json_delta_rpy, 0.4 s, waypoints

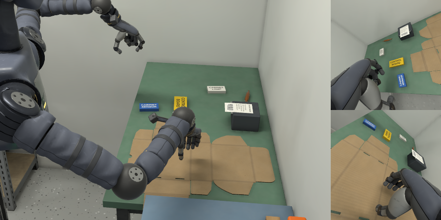R 569 21 883, 0 -2 -100, 43 90 -1, 50, tips 15 14 124, 21 79 125, 4 79 125, -12 81 122, -27 80 110. L 434 415 1103, -4 2 -100, -98 -18 4, 37, tips 15 -10 114, 15 -82 114, 6 -43 75, -10 -40 67, -21 -39 60. Base. Camera 240 -1197 1785, 18 84 -50, 98 -20 2

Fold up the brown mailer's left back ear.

{"right": {"position": {"x": 0.6, "y": 0.5, "z": -14.4}, "grip": 0.46, "thumb": {"thumb_x": -0.1, "thumb_y": 5.7, "thumb_z": 0.0}, "index": {"index_x": 0.0, "index_y": -4.2, "index_z": 0.1}, "middle": {"middle_x": 0.0, "middle_y": -3.2, "middle_z": 0.0}, "ring": {"ring_x": 0.0, "ring_y": -3.8, "ring_z": 0.0}, "little": {"little_x": 0.0, "little_y": -1.0, "little_z": 0.0}}, "left": {"position": {"x": 63.7, "y": -45.7, "z": -67.6}, "rotation": {"roll": 1.1, "pitch": 0.8, "yaw": 6.2}, "grip": 0.38, "thumb": {"thumb_x": 0.0, "thumb_y": -1.0, "thumb_z": -2.0}, "index": {"index_x": 0.0, "index_y": -0.5, "index_z": -0.7}, "middle": {"middle_x": 0.0, "middle_y": 0.0, "middle_z": -0.8}, "ring": {"ring_x": 0.5, "ring_y": 0.2, "ring_z": -0.2}, "little": {"little_x": 0.5, "little_y": 0.3, "little_z": -0.4}}, "base": {"forward": 0.1, "left": 0.0, "turn_left": 0.0}}
